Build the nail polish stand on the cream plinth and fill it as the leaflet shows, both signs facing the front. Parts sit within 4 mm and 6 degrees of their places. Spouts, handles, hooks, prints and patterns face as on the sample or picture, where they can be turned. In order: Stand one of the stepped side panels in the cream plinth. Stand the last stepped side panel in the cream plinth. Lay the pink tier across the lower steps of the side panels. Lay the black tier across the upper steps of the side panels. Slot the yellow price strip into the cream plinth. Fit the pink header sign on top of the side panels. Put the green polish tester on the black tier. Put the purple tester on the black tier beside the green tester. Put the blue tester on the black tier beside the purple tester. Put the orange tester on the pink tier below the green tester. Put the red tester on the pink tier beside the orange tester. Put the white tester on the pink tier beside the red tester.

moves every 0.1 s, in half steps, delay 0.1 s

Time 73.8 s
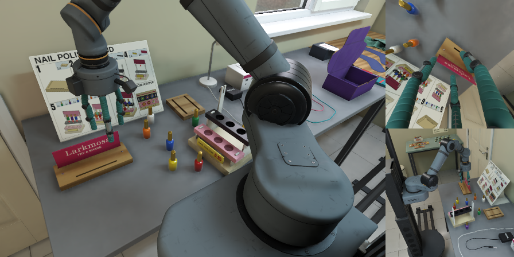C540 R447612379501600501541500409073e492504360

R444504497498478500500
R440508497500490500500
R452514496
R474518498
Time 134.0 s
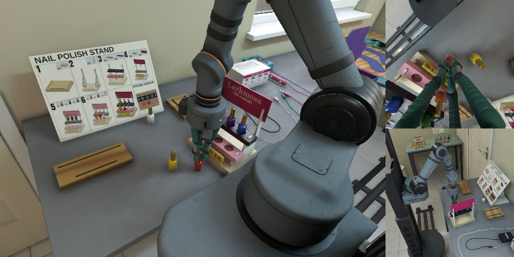C540 R516629374500600500425500433014e530498362

hold
R500484500
R500464500
R504438502
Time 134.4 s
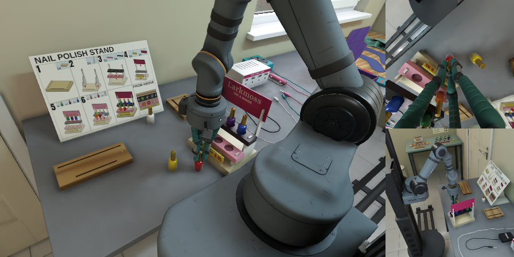C540 R516627374500600500425500433014e530497361

R505422506
R513420517
R522428530
R534446547
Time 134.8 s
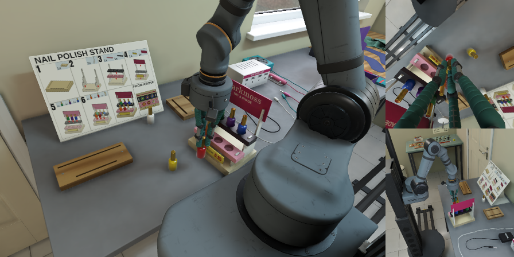C540 R517612375500600500426500433014e541487355

R545464558498500498500
R553484560
R554502555
R539518535
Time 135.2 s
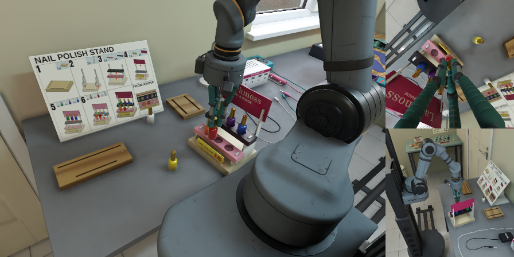C540 R526604386500600499426499433014e550485355

R518526520
R505522506
R502512500
R500506500
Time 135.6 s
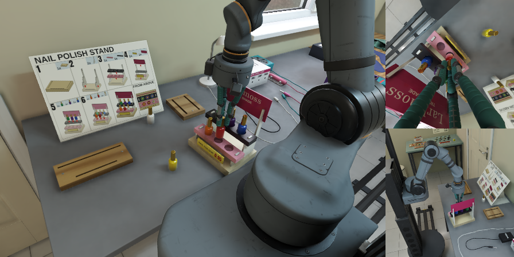C540 R532608392501600499426500433014e550488360

hold
hold
hold
hold
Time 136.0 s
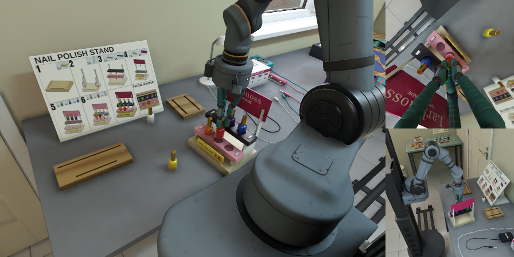C540 R532609392501600499426500433013e550488361

hold
R500504500502500500500
R500510500
R500512500502498500500
R500512500
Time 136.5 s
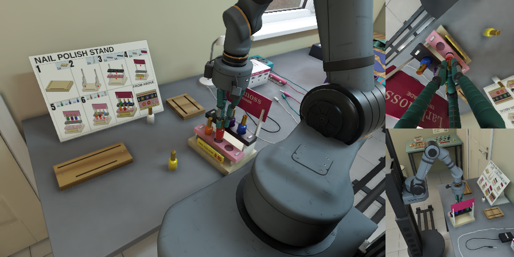C540 R532610392501600500426500433013e550488361

R500510500
R500508500e502508500
R500506500
R500506500
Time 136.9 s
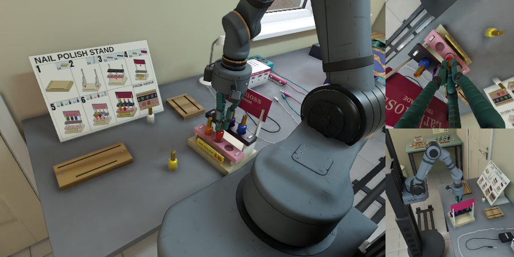C540 R532612392501600501426501433013e549490362

R500506500
R500506500
R500506500
R500508500
